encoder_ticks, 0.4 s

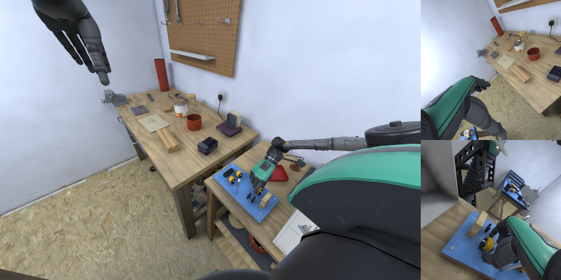R joints 49 81 -87 79 -44 73 58, 278 -421 50, -9 12 -99, -16 98 14, 21, tips 15 21 124, 15 72 126, 6 43 71, -10 40 62, -21 39 57. L joints 101 12 -57 82 58 -110 57, 497 -7 544, 0 0 -100, -100 0 0, 96, tips 15 12 123, 21 -106 124, 4 -106 125, -13 -107 122, -28 -104 102. Torso joints 403. Base. Head -30 38. Camera 79 -43 624, 68 -39 -62, -50 -87 0
2605,2969,1062,2949,1550,2882,2703,21,15,21,124,15,72,126,6,43,71,-10,40,62,-21,39,57,3194,2181,1397,2978,2711,797,2692,96,15,12,123,21,-106,124,4,-106,125,-13,-107,122,-28,-104,102,403,0,0,2048,1707,2482

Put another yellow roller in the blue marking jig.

2612,2978,1067,2959,1546,2893,2715,25,15,19,124,15,74,126,7,43,74,-10,40,66,-21,39,59,3194,2181,1397,2978,2711,798,2691,96,15,12,123,21,-106,124,4,-106,125,-13,-107,122,-28,-104,102,403,0,0,2048,1706,2482
